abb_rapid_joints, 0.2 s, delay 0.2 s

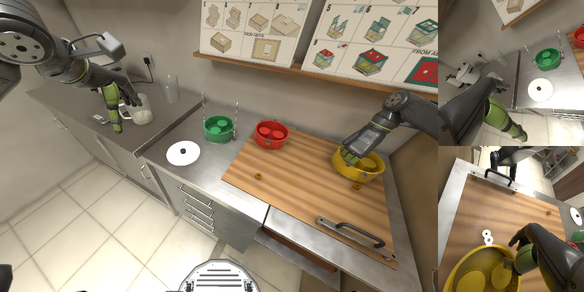R joints 95 61 -103 56 113 -97 -125, 456 -510 91, 13 -24 -96, -48 83 -28, 15, tips 15 26 124, 15 68 126, 6 44 74, -10 41 66, -21 40 59. L joints 96 57 -57 119 78 -102 56, 430 228 318, 0 0 -100, -100 0 0, 96, tips 15 12 123, 21 -106 124, 4 -106 125, -13 -107 122, -28 -104 102. Torso joints 440. Base. Head 0 46. Camera 97 -8 541, 70 0 -72, 0 -100 -1
T_ROB_R: MoveAbsJ [94.6,61.3,-103.0,56.3,113.3,-96.6,-125.3], vmax, fine, tool0;
T_ROB_R: g_MoveTo 15.5;
T_ROB_R: Set_thumb [14.9,25.5,124.1];
T_ROB_R: Set_index [15.4,68.4,125.5];
T_ROB_R: Set_middle [6.1,43.7,74.4];
T_ROB_R: Set_ring [-9.9,40.6,66.0];
T_ROB_R: Set_little [-21.1,39.6,59.0];
T_ROB_L: MoveAbsJ [95.5,57.3,-57.3,119.4,78.2,-102.4,56.2], vmax, fine, tool0;
T_ROB_L: g_MoveTo 96.0;
T_ROB_L: Set_thumb [15.0,12.0,123.1];
T_ROB_L: Set_index [21.1,-105.7,124.2];
T_ROB_L: Set_middle [4.0,-106.2,125.3];
T_ROB_L: Set_ring [-12.5,-106.9,121.5];
T_ROB_L: Set_little [-28.1,-104.4,102.2];
Set_torso [439.8];
Set_base [0.0,0.0,0.0];
Set_head [0.0,45.8];

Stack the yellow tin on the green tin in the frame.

T_ROB_R: MoveAbsJ [91.9,61.9,-106.1,57.6,115.3,-90.9,-126.8], vmax, fine, tool0;
T_ROB_R: g_MoveTo 14.8;
T_ROB_R: Set_thumb [14.9,26.4,124.2];
T_ROB_R: Set_index [15.3,68.0,125.5];
T_ROB_R: Set_middle [6.1,43.7,74.5];
T_ROB_R: Set_ring [-9.9,40.6,65.5];
T_ROB_R: Set_little [-20.9,39.6,59.1];
T_ROB_L: MoveAbsJ [95.4,57.3,-57.3,119.4,78.1,-102.4,56.2], vmax, fine, tool0;
Set_base [0.2,0.0,0.0];
